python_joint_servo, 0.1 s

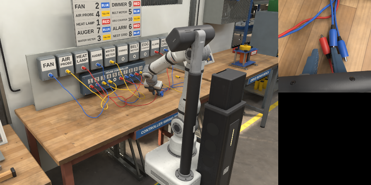R joints 2 -10 135 -43 49 94, 398 -127 17, 20 -52 -83, -93 -36 1, 25. Torso joints 213. Base. Camera -616 932 661, 68 -61 -40, -67 -75 1
arm.servo_j([0.037, -0.171, 2.353, -0.749, 0.858, 1.638])
arm.gripper.move(0.025)
torso.move(0.213)
base.move(0.000, 0.000, 0.000)

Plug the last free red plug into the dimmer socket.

arm.servo_j([0.056, -0.163, 2.347, -0.751, 0.846, 1.624])
